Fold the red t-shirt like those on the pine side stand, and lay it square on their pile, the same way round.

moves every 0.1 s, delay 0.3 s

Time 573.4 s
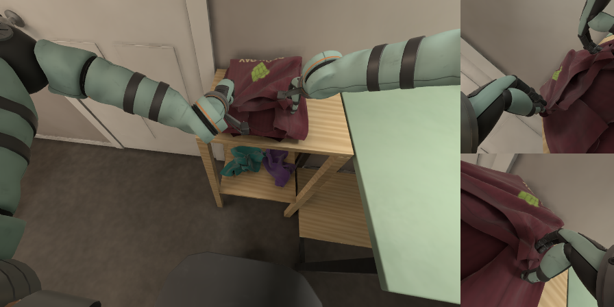C559 R545607358500600505508495600049t512509605i518570606m503570605e589528285 L497597353510585552483553417000t511466605i518460605m503460607e422538309

Ri500500499
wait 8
Ri499500501
hold
hold
hold
Ri500501500
Rt500504500i501499500m500498500
Rt501509499i501496499m500497500
Rt501513498i500493499m500496499
Ri500493499m500495499
Rt500504500m500495500
Rt500500501i500498500
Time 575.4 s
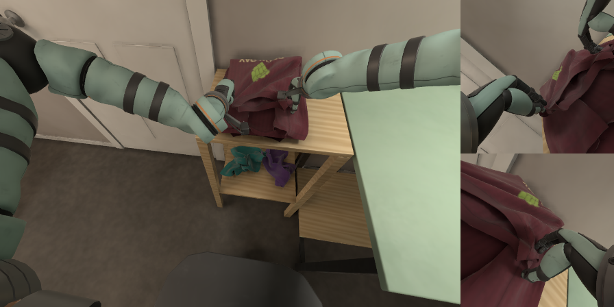C559 R545607358500600505508495600044t513512605i518569606m503569605e589528285 L497597353510585552483553417000t511466605i518460605m503460607e422538309

Rt499498501
Ri500499500m500498500
Rm500498500
hold
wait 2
Rt500499500
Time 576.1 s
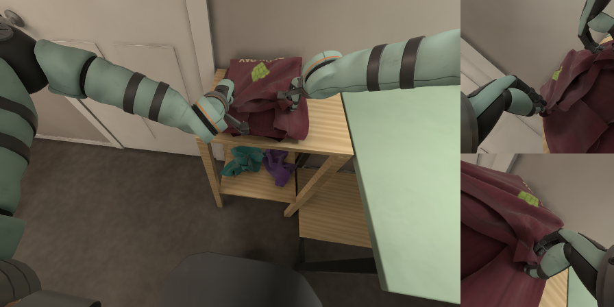C559 R545607358500600505508495600030t513519604i518562605m503561605e589528285 L497597353510585552483553417000t511466605i518460605m503460607e422538309

hold
R500498499t501507499i500495500m500497500
R500497499t502519495i500488498m500493499
Rt503529490i499481495m500489497
R500497498t502526489i499482494m501489497
Rt502518492i500486495m501491497
Ri500485495m500494499
Rt502517492i500484494m500496499
Rt502517492i499482494m500496500
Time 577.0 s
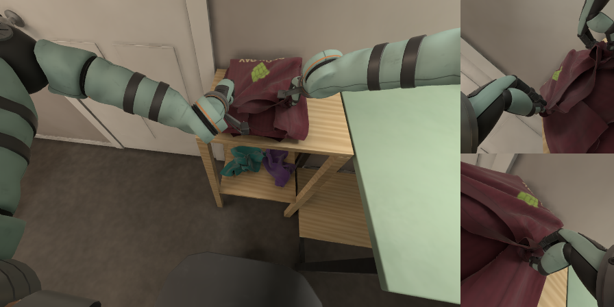C559 R545606358500600505508495600003t514536600i517552603m503551603e589527285 L497597353510585552483553417000t511466605i518460605m503460607e422538309

Rt502518491i499481493m500496500
Rt503518491
Ri497480492m500495499
Rt504517491m500495498
Rt504517491m500494498
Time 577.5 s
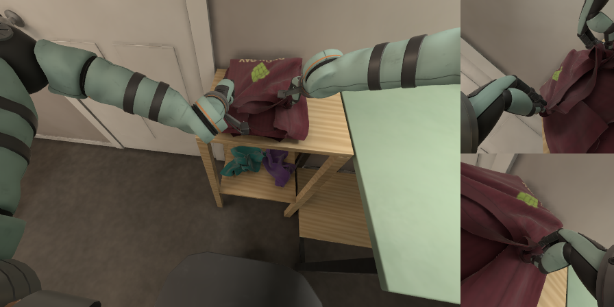C559 R545606358500600505508495600000t513540600i519551605m504544602e589527284 L497597353510585552483553417000t511466605i518460605m503460607e422538309

Ri492487494
Rt504515491m501493497
Rt504515491
Rm501493497
hold
Ri493487494
Rt504516491
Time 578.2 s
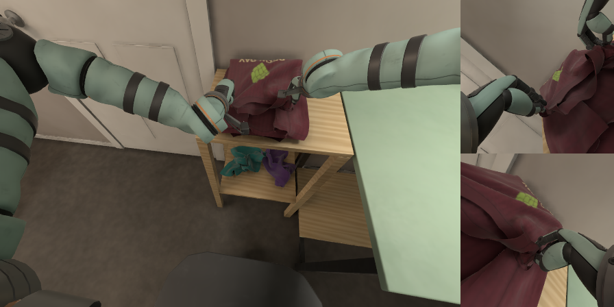C559 R545606358500600505508495600000t512545599i524543603m503544603e589527285 L497597353510585552483553417000t511466605i518460605m503460607e422538309

Ri494485492m501492496
Ri499481490
Ri500483491
Ri498485492
hold
hold
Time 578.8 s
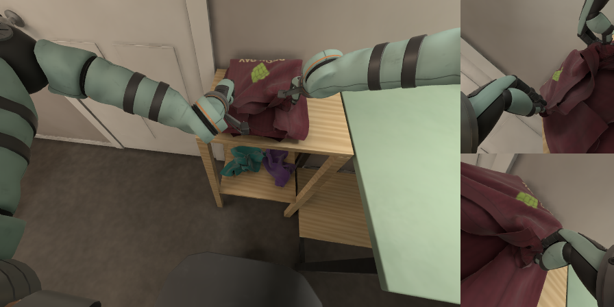C559 R545606358500600505508495600000t512545599i518543603m504543603e589527285 L497597353510585552483553417000t511466605i518460605m503460607e422538309

R499497499501500500500
R499494498502500500500
R500492497502500500500
R500491496503500500500
R500491496504500499500e499495499
R500491495504500499500
R499491495505500499500
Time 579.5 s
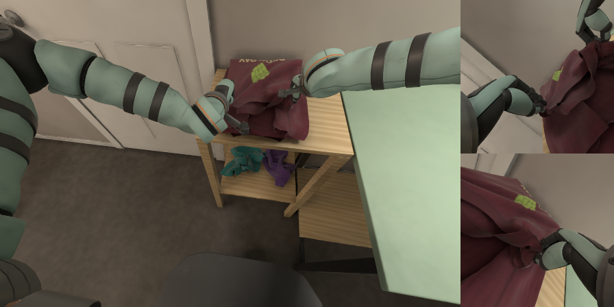C559 R545604358500600508508492599000t512545599i518543603m504543603e590527284 L497597353510585552483553417000t511466605i518460605m503460607e422538309

R499491494506500500500
R500492493506500500500
R499493492506500499500
R499494491507500499500i498486493
R498494490508501500500
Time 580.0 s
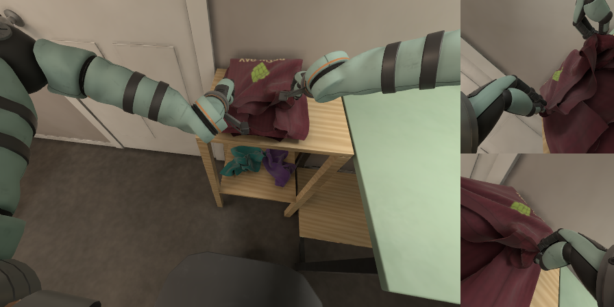C559 R545600356501598518507482598000t512546599i518542603m504543604e592524282 L497596353510585552483553417000t511466605i518460605m503460607e422538309

R498495492506501500500t504515491
hold
R500499499m501492496
R500498499
Rt503512493i498488494m500493497
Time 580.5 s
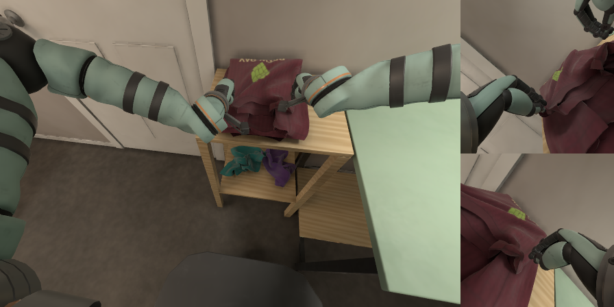C559 R544597352502596529508471595000t512546599i518541603m504543604e595524280 L497596353510585552483553417000t511466605i518460605m503460607e422538309

Rt501505497i499494498m499496499
Rt500498500i500499500m498499500
Rt499490502i501503502m499501501 L500498498
Ri500503502 L499498496 B503500500
L499498493 B506500500
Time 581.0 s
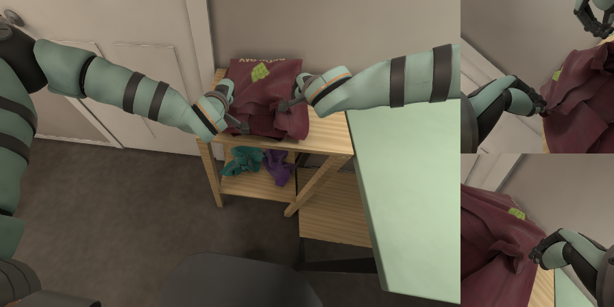C559 R544597352502596529508471595000t512545599i519542604m504543604e595524280 L497596353510585552483553417000t511466605i518460605m503460607e422538309

Ri500501501 L499500492 B508500500
R500500500 L499500490 B510500500
Rt499494502i500497499m500498500 L498498487 B513500500
L498498485 B514500500
Rt500496502i499498499 L498499486 B514500500
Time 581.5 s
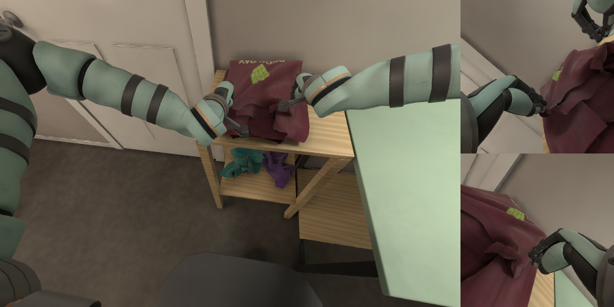C559 R544597352502596529508471595000t512537601i519546606m503543605e595524280 L497597350510585552483553417000t511466605i518460605m503460607e421538308

Ri499499500 L497499486e500500500 B514500500
Rt501500501m501500500 L497498485e501499500 B513500500
Rt501501501 L498498487 B512500500
Rt501502501 L499498489 B511500500
Rt501503501i499499500 L499498490 B509500499
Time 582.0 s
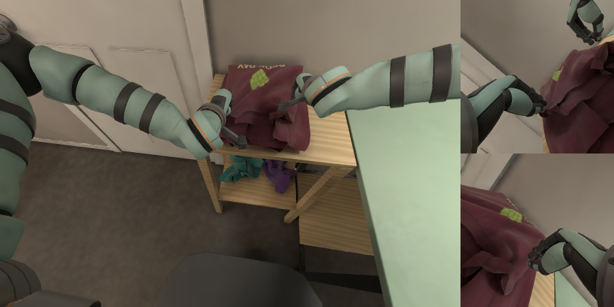C559 R544597352502596529508471595000t511532603i519543606m503541605e595524279 L496596343510585552483553417000t511466605i518460605m503460607e420539308

Rt501504501 L499499493 B506500499
Rt501505498i499496498m500498499
Rt502516493i499489495m500495497 L500498497
Rt503517492i499488495m500494497
Rt502512496i499492497m500496498
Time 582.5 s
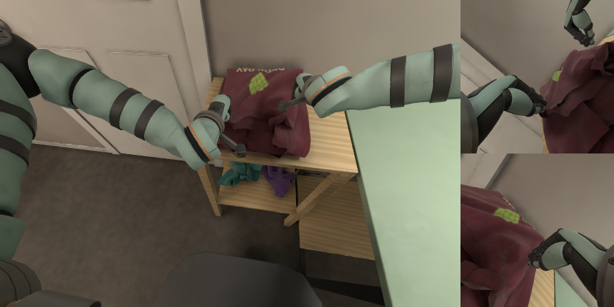C559 R544597352502596529508471595000t512534605i518543606m504542605e595524280 L495596338510585552483553417000t511466605i518460605m503460607e420540308

Rt501502500i498499500m500499500
Rt501500500i498500500
Rt501500500i499500500m501500500
Rt501502499
Ri500498499m500499499
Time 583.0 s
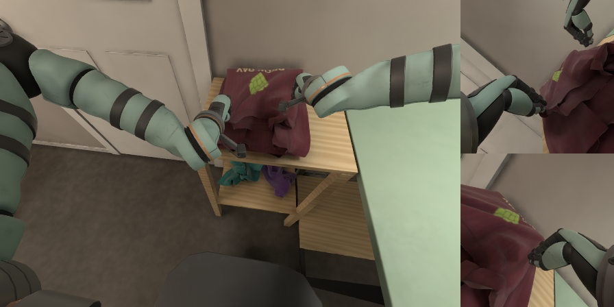C559 R544597352502596529508471595000t511536604i518541605m503541605e595524280 L495596338510585552483553417000t511466605i518460605m503460607e420540309

hold
hold
R506495501502497500500t501501499i500499500m500501500
R513491504504494500500t501493500i501509502m500509501
R517489505505493500500t500482501i501517502m500516502
R519490506505491500500t500479500i500521500m500518500
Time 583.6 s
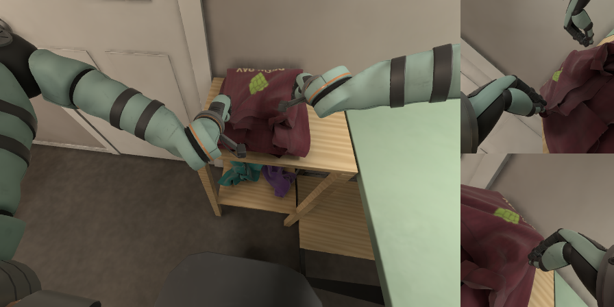C559 R544597352502596529508471595000t511535604i519541605m503541605e595524280 L495596338510585552483553417000t511466605i518460605m503460607e420540309

R521491509505490500500t501484500i499517499
R522492511506489501500t501492500i498511498m500510499
R521495512506489501500i499506498
R521497514506488501500
R521500515506487501500
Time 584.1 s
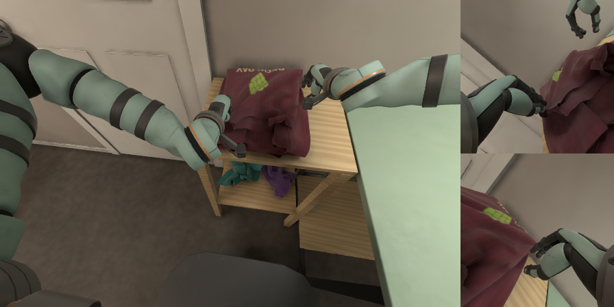C559 R553593356498593537494463593030t512516604i519560607m503559605e605526274 L495596338510585552483553417000t511466605i518460605m503460607e420540309

R520503516506487502500
R519507517505487502500
R518509517505487502500
R517511517505488502500
R516513517504489502500
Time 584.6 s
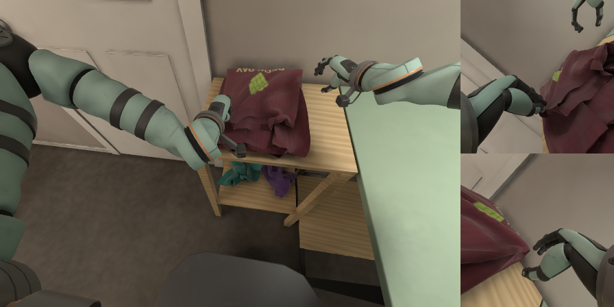C559 R565592365486588545473453584039t513513605i518566605m503565605e613534269 L495596338510585552483553417000t511466605i518460605m503460607e420540309

R513514517504490502500
R511514516503490502500
R509513514502491502500
R507511511502494502500
R503506505502497501500
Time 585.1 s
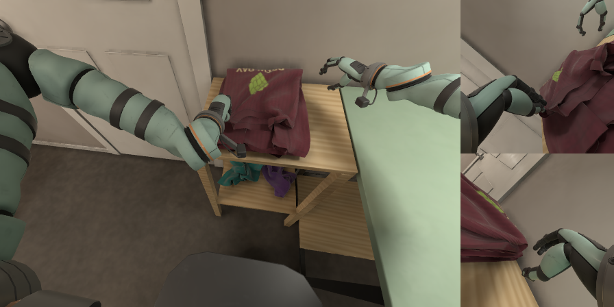C559 R574600376472584547457446572040t513513605i518566605m503565605e612553271 L495596338510585552483553417000t511466605i518460605m503460607e420540309

hold
hold
hold
hold
R499498499
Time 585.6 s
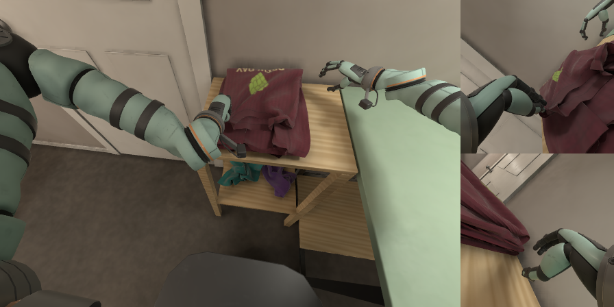C559 R577605381465582546451442565040t513513605i518566605m503565605e605562276 L495596338510585552483553417000t511466605i518460605m503460607e420540308

hold
R499495497t500496500i500504500m500504500
R498489492500502500500t500493500i500506500m500507500
R496484487501503501500t500494500
R495481484502504501500
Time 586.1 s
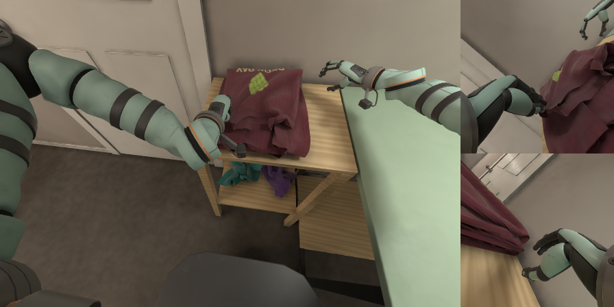C559 R577605381466582546451442566040t513513605i518566605m503565605e605562277 L495596338510585552483553417000t511466605i518460605m503460607e420540308

R494480482502504501500
R493480480502504501500
R492481478502505501500
R490483476502506502500
R488485474502507502500
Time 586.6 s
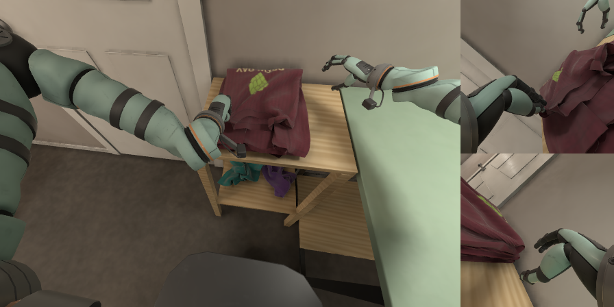C559 R575597374468580551457440567052t512507605i518571605m503572605e614556269 L495596338510585552483553417000t511466605i518460605m503460607e420540309

R485487471503507502500
R482489469504507502500e510505483
R479489469504508502500e508505485
R477490469504508502500
R477492470504508501500
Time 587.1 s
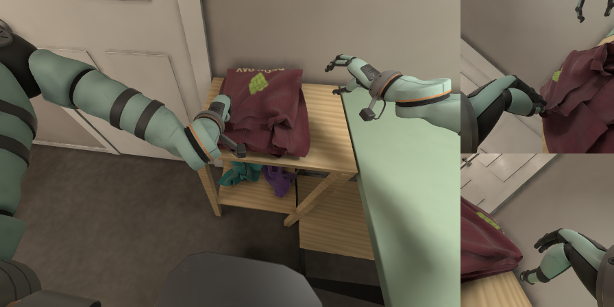C559 R569589360473577558468436570052t512507605i518572605m503572605e623554257 L495596338510585552483553417000t511466605i518460605m503460607e420540309

R476494472504508501500
R476498474503508501500
R475501476503508500500
R473506477504508500500e488526513
R473509480503508501500
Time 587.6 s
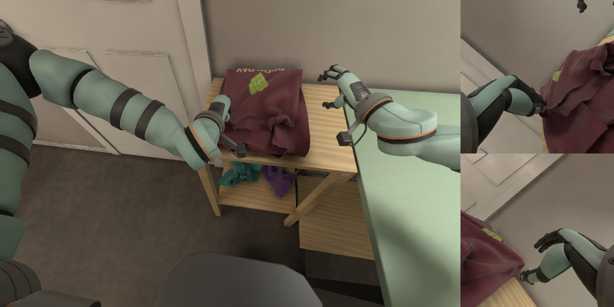C559 R557585344481571567481430569052t512507605i518572605m503572605e626558251 L495596338510585552483553417000t511466605i518460605m503460607e420540309

R475511484502506500500
R477513489502504500500
R482514494501503500500
R486515498
R489515500e490512505
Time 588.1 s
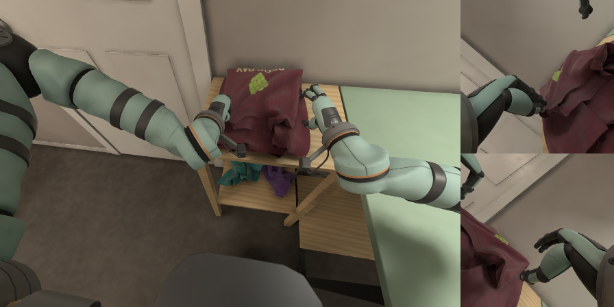C559 R543590333490568573491426567052t512507605i518572605m503572605e620573256 L495596338510585552483553417000t511466605i518460605m503460607e420540309

R492513500e493507503
R496506499e497504501
hold
hold
hold
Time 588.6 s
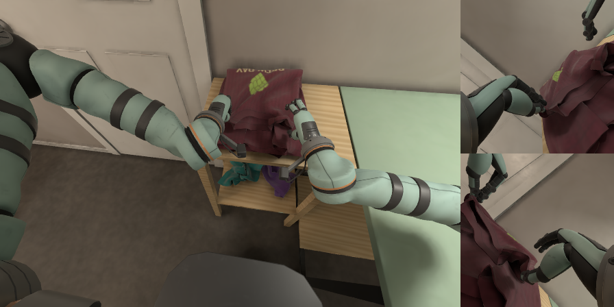C559 R537599333491567573492426567052t512507605i518572605m503572605e613583259 L495597339510585552483553417000t511466605i518460605m503460607e420540309

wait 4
R500499503
R499499507501500500500
R499500509
R499500510
R499499511
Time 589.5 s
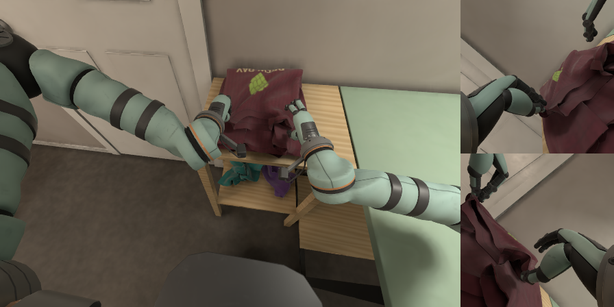C559 R537599334491567573492426567052t512507605i518572605m503572605e613583259 L495596338510585552483553417000t511466605i518460605m503460607e420540309

R498499512
R498499512e496496508
R499499511e497495508
R500498509
R500498507
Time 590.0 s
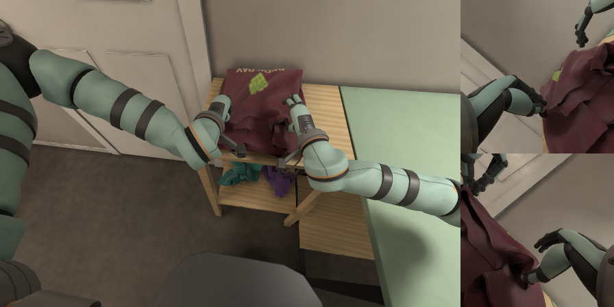C559 R536600340491567574492426566052t513507605i518572605m503572605e611583262 L495596338510585552483553417000t511466605i518460605m503460607e420540309

hold
R499498500
hold
hold
R500499500t500503500i500497500m500497500
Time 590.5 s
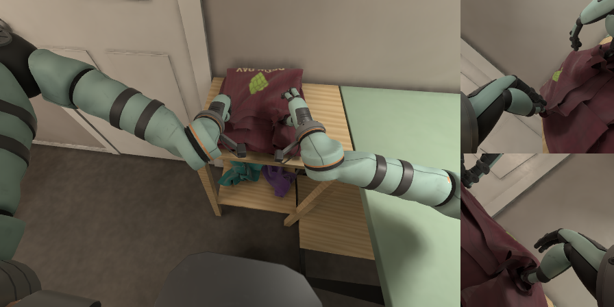C559 R536600345491567574492426566052t513507605i518572605m503572605e610581264 L495596338510585552483553417000t511466605i518460605m503460607e420540309

Rt500506500i500495500m500495500
R500500500i500495500
R499500500t500505500i500495500m500495500
R499500500t500504500i500495500m500495500
R500500500t500504500i500495500m500495500
R500500501t500504500i500495500m500495500
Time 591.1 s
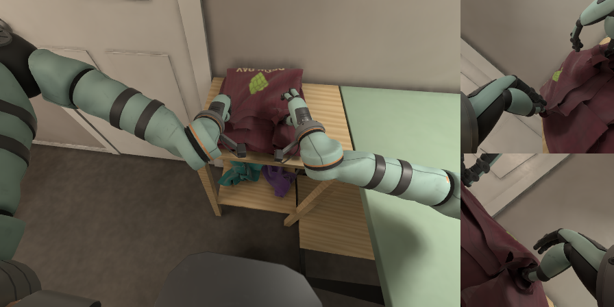C559 R536600345491567574492426566043t513512605i518567605m503568605e609582265 L495596338510585552483553417000t511466605i518460605m503460607e420540309

R499500501t500504500i500495500m500495500
R499501500t500504500i500495500m500495500
R500501500t500504500i500495500m500495500
R500500501t500505500i500495500m500495500
R499500501t500505500i500495500m500495500
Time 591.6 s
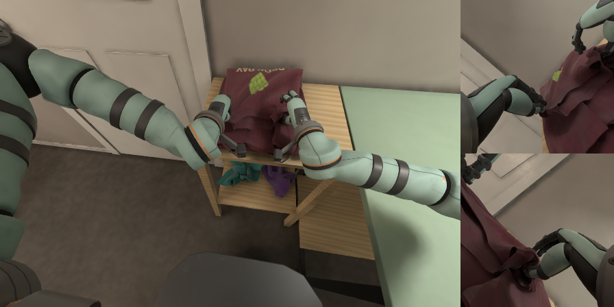C559 R536601346491567574492426566030t513517605i518559605m503560605e609582265 L495596338510585552483553417000t511466605i518460605m503460607e420540309

R499500501t500505500i500495500m500495500
R500500501t500505500i500495500m500495500
R500500500t500505500i500495500m500495500
R500500500t500505500i500495500m500495500
R499500500t500505500i500495500m500495500
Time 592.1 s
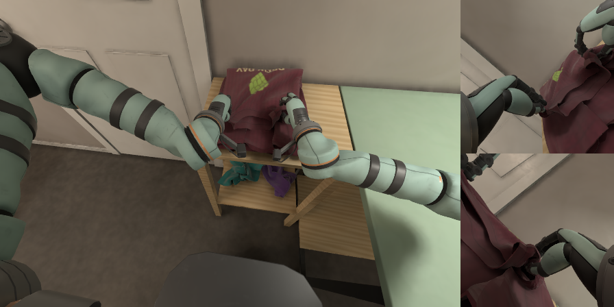C559 R536602347491567574492426566015t513524605i518552605m503552605e608583265 L495596338510585552483553417000t511466605i518460605m503460607e420540309

Rt500506500i500494500m500495500
R500499499t500506500i500494500m500494500
Rt500507500i500493499m500494500
Rt500508499i500493497m500494499
Rt500511497i499493497m501496498
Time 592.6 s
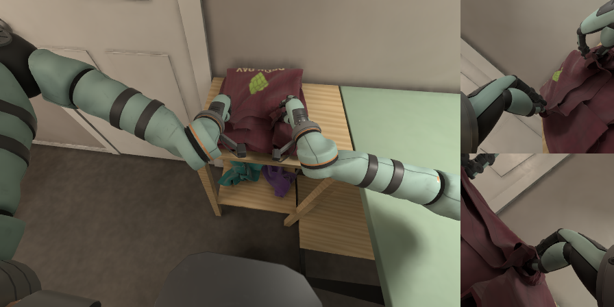C559 R536603348491567574492426566003t513530605i518546606m503545606e608583265 L495596338510585552483553417000t511466605i518460605m503460607e420540309

Rt502523491i498485494m501493496
Rt504534483i496478489m501489493
Rt505537480i497475487m501487493
hold
hold
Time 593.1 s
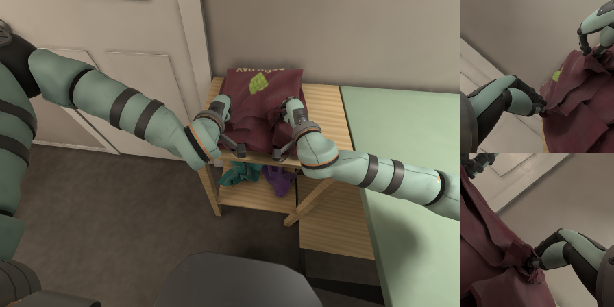C559 R536603348491567574492426566000t512531606i516543606m503542606e608583265 L495596338510585552483553417000t511466605i518460605m503460607e420540309

hold
Rm501488493
Ri496477487
hold
Rt506537480
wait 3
R500496498
R501494496
R502493495
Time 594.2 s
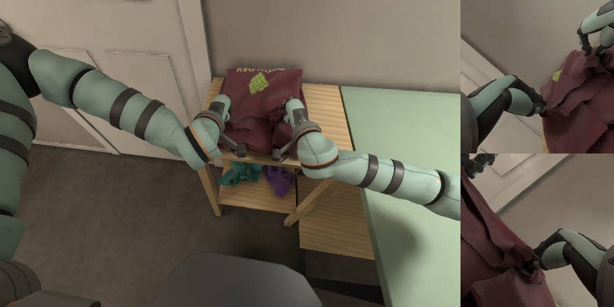C559 R536603348491567574492426566000t511532606i518541605m503540606e608583265 L495596338510585552483553417000t511466605i518460605m503460607e420540309

R502492494499500500500
R503492493e504493500
R502493492e504493499
R502493492499500500500
R503494491
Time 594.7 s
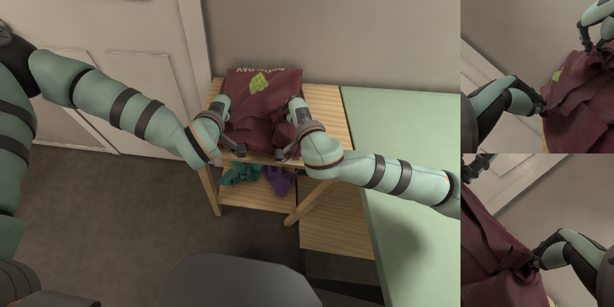C559 R537600345491568573492426567000t511532606i518541605m503540606e609582264 L495596338510585552483553417000t511466605i518460605m503460607e420540309

R503495490
R502495490499500500500
R502496490
R503496490499500500500
R502496489
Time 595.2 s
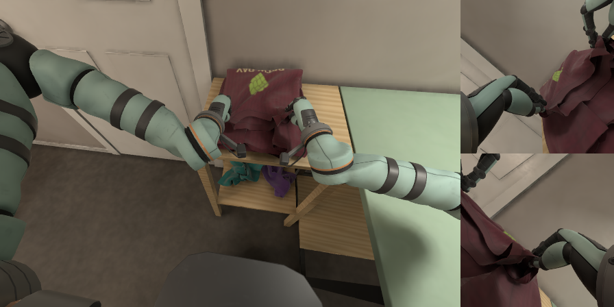C559 R539598341491568572492427568000t511532606i518541605m503540606e612580263 L495597338510585552483553417000t511466605i518460605m503460607e420540309

R502496490499500499500
R502497490
R501498491
R501498492499500500500
R501498493
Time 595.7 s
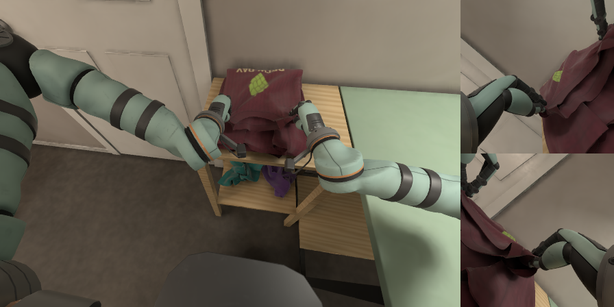C559 R540597336492570571491429569000t511532606i518541605m503540606e615579260 L495596338510585552483553417000t511466605i518460605m503460607e420540309

R500498495
hold
hold
hold
hold
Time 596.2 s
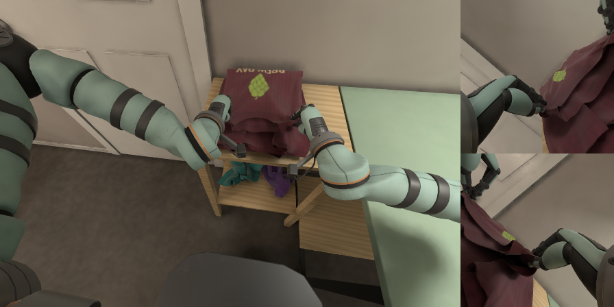C559 R540597333491571570491429570000t511532606i518541605m503540606e616579258 L495596338510585552483553417000t511466605i518460605m503460607e420540309

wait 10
R500499498 L499498497
R499499496 L499498496
R499498495499500500500e500498502 L499499495
R499498494e500497502 L498499494499500500500
R499498494499500500500 L498498493
R499498493 L498498492
R498498493499500500500 L498499492
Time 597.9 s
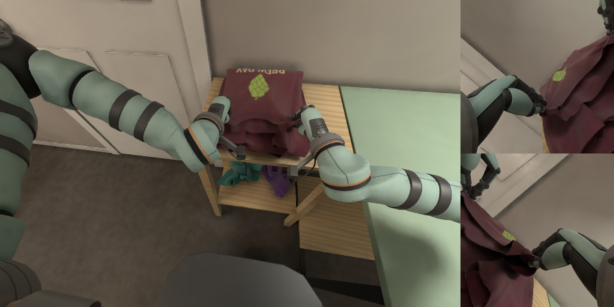C559 R540596331491571570491430571000t511532606i518541605m503540606e616579258 L495596337510585551483552416000t511466605i518460605m503460607e420540309

R498498493498500500500 L498498493499500500500
R499499494 L498498493
R499499494 L498499493
R498498494499500500500 L499499493
R498498494 L499498494499500500500
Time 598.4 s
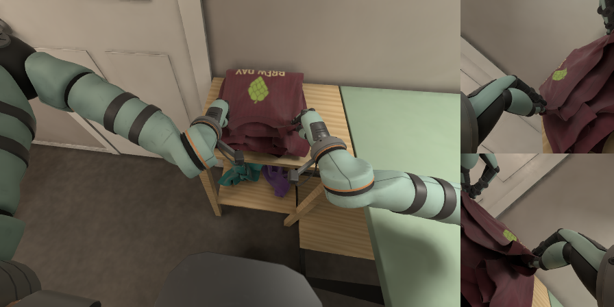C559 R540596328491573568492432573000t511532606i518541605m503540606e617579257 L494596333510586550483551416000t511466605i518460605m503460607e419540308

R499499495499501499500 L499498494
R499499496 L499498495
R499498497500500500500 L499499497
R500498498
hold
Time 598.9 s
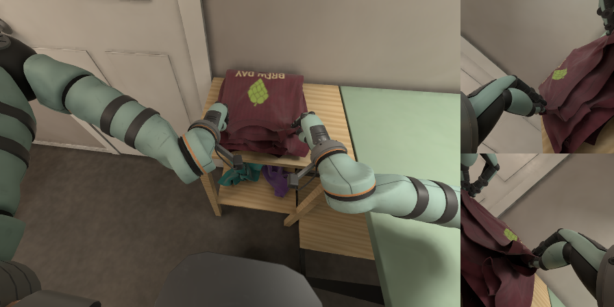C559 R539597326492574567492433574000t511532606i518541605m503540606e616580257 L493596330510587549483550415000t511466605i518460605m503460607e419541308

hold
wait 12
R499499498 L499498497
L498499495499499501500
R499499497 L498500494e502497501
R499499497 L498500494499500500500
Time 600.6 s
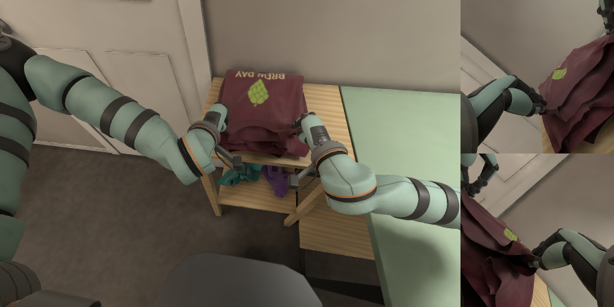C559 R539596325492574567492433574000t511532606i518541605m503540606e617580257 L493596330510587549483550415000t511466605i518460605m503460607e419541308

R499500497 L498499494499500500500
R499500497 L498500494
R499501497 L498501494499500500500
R499501497 L498502494498500501500
R499501497 L498502495
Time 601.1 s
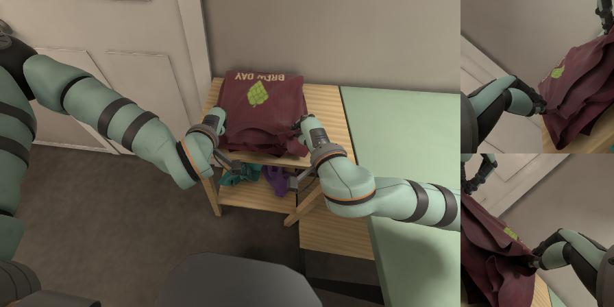C559 R539597324492574567492433574000t511532606i518541605m503540606e616581256 L492597328509587548483548414000t511466605i518460605m503460607e419541309

R500502497 L498502496499500500500
R500503498 L498503497
R499503498 L499504497499500500500
R499503498 L499504497
R500503498e501497501 L499504497499500500500
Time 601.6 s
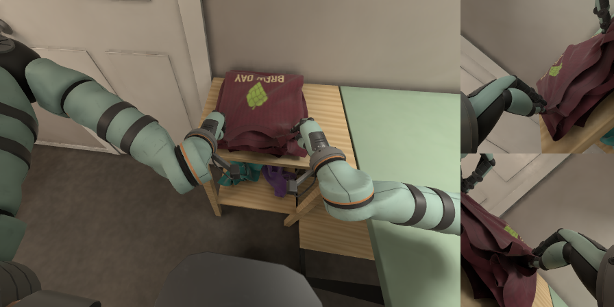C559 R539599323492574567492433574000t511532606i518541605m503540606e616582255 L491599325509589545483546413000t511466605i518460605m503460607e419542309

R500503499e501497501 L499504497
R499503499 L499504498499500501500
R499503498 L499503498
R500502499 L499503498499500500500
L500501499
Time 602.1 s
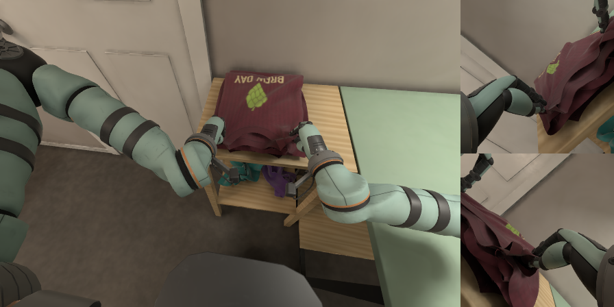C559 R539602323492574567492433574000t511532606i518541605m503540606e616582255 L491602325508589544483545412000t511466605i518460605m503460607e419544309

hold
hold
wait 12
R500499497499500499500
R500499496
R500499495498499500500
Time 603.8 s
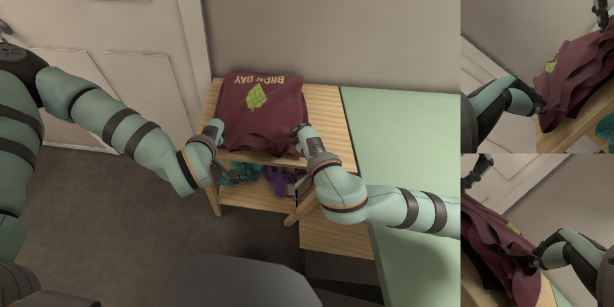C559 R539603323492574567492433574000t511532606i518541605m503540606e616583255 L491604325508590543482544412000t511465605i518460605m503460607e419545309

R500499494
R500499494499500500500
R500499495499500499500
hold
R499499499499500500500
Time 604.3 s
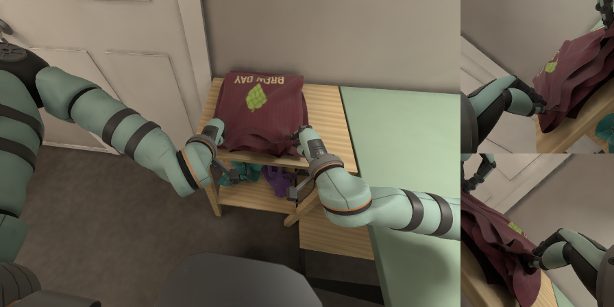C559 R539603321492576565491435575000t511532606i518541605m503540606e617583254 L491604325508590543482544412000t511465605i518460605m503460607e419545309

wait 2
Rt506536481i496478487m502489493 Lt506467482i497520489
Rt505527487i497485492m501495495 Lt505477488i498512493m501507494
Rt503507496i499501499m501507499 Lt503496497i499496500m500492500
Rt502493499i500513501m501510499 Lt502510500i500486501m499488500
Rt502490499i499513500m501513500 Lt503513500i500485500m498487498
